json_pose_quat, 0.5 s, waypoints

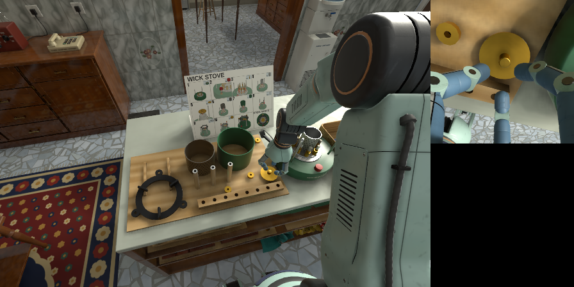R 407 -115 891, -1 0 -100, -16 -99 0, 31, tips 0 -24 146, 20 12 146, -20 11 146. Base. Head -12 50. Camera 47 194 1534, 63 -13 -77, -21 -98 0
{"arm": {"position": [0.407, -0.115, 0.891], "rotation": [0.001, 0.997, -0.080, -0.003], "gripper": 0.031, "thumb": [0.000, -0.024, 0.146], "index": [0.020, 0.012, 0.146], "middle": [-0.020, 0.011, 0.146]}, "base": [0.000, 0.000, 0.000], "head": [-0.211, 0.872]}

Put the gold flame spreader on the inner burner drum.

{"arm": {"position": [0.413, -0.116, 0.854], "rotation": [0.001, 0.996, -0.085, -0.003], "gripper": 0.024, "thumb": [0.000, -0.020, 0.146], "index": [0.017, 0.010, 0.146], "middle": [-0.016, 0.009, 0.146]}}
